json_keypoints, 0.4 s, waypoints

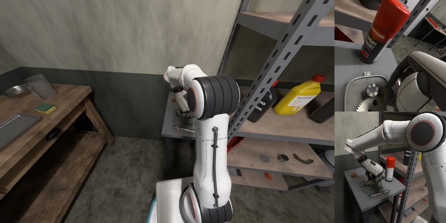R 524 -56 54, 2 0 -100, -82 -57 -1, 0, tips 24 52 155, 26 79 157, 9 63 89, -14 59 80, -31 59 73. Base. Camera 23 146 616, 70 -9 -70, -13 -99 0
{"arm": {"points": [522.1, -55.4, 174.3, 532.3, -50.0, 54.4, 515.8, -61.4, 54.2], "thumb": [24.2, 51.5, 155.0], "index": [26.5, 78.8, 157.4], "middle": [9.5, 63.4, 89.3], "ring": [-14.3, 58.6, 80.4], "little": [-30.8, 59.0, 72.7]}, "base": [0.0, 0.0, 0.000]}

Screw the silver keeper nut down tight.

{"arm": {"points": [522.8, -57.0, 171.7, 533.2, -52.0, 51.8, 514.9, -60.2, 51.6], "thumb": [23.8, 49.5, 155.1], "index": [25.6, 81.0, 157.1], "middle": [9.5, 62.7, 89.9], "ring": [-14.3, 58.6, 81.4], "little": [-30.2, 59.0, 72.6]}, "base": [0.0, 0.1, 0.000]}
